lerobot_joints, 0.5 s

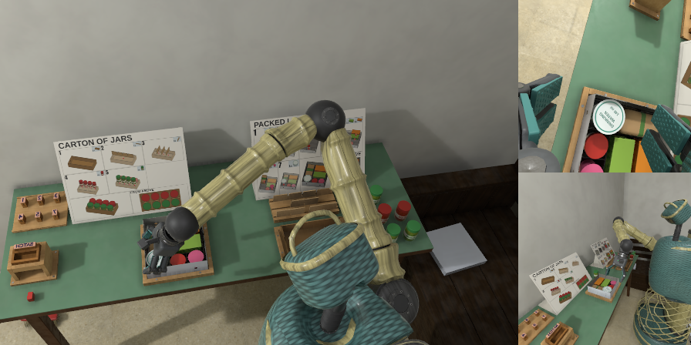R joints 122 7 84 117 -89 -59 40, 507 298 967, 32 38 -87, 93 -32 20, 97. Torso joints 452. Camera -251 374 2204, 56 -31 -77, -45 -89 3
{"j1.pos": 122.4, "j2.pos": 7.4, "j3.pos": 83.8, "j4.pos": 116.5, "j5.pos": -88.8, "j6.pos": -59.3, "j7.pos": 40.4, "grip.pos": 86, "t1.pos": 452.2}

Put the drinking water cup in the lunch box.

{"j1.pos": 127.7, "j2.pos": 6.2, "j3.pos": 84.2, "j4.pos": 128.8, "j5.pos": -120.5, "j6.pos": -60.3, "j7.pos": 69.4, "grip.pos": 100, "t1.pos": 452.2}
